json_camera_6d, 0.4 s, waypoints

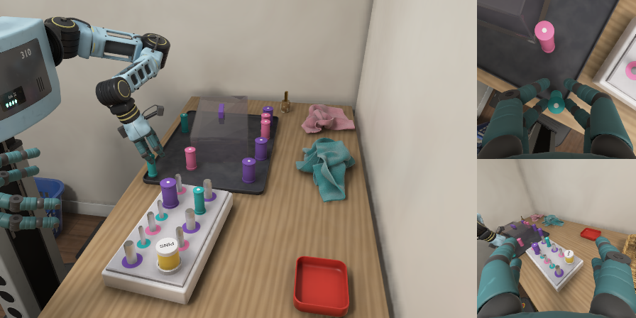R -314 43 612, 78 -9 61, 54 57 -61, 112, tips 19 -66 131, 19 66 131, -19 66 131, -19 -66 131. L -246 -17 1142, 37 73 58, 29 50 -81, 19, tips 19 18 131, 19 -17 131, -19 -20 132, -19 19 132. Base. Camera 682, -1 -85 -53
{"right": {"position": [-0.314, 0.043, 0.612], "rotation": [0.298, -0.814, -0.499, 0.545, 0.574, -0.611], "gripper": 0.112, "thumb": [0.019, -0.066, 0.131], "index": [0.019, 0.066, 0.131], "middle": [-0.019, 0.066, 0.131], "ring": [-0.019, -0.066, 0.131]}, "left": {"position": [-0.246, -0.017, 1.142], "rotation": [0.883, -0.469, 0.027, 0.293, 0.505, -0.812], "gripper": 0.019, "thumb": [0.019, 0.018, 0.131], "index": [0.019, -0.017, 0.131], "middle": [-0.019, -0.020, 0.132], "ring": [-0.019, 0.019, 0.132]}, "base": [0.000, 0.000, 0.000]}

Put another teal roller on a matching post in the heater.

{"right": {"position": [-0.314, 0.043, 0.612], "rotation": [0.298, -0.814, -0.499, 0.545, 0.574, -0.611], "gripper": 0.112, "thumb": [0.019, -0.066, 0.131], "index": [0.019, 0.066, 0.131], "middle": [-0.019, 0.066, 0.131], "ring": [-0.019, -0.066, 0.131]}, "left": {"position": [-0.231, -0.048, 1.058], "rotation": [0.923, -0.352, -0.158, 0.057, 0.529, -0.847], "gripper": 0.019, "thumb": [0.019, 0.018, 0.131], "index": [0.019, -0.018, 0.131], "middle": [-0.019, -0.014, 0.130], "ring": [-0.019, 0.013, 0.130]}, "base": [0.000, 0.000, 0.000]}
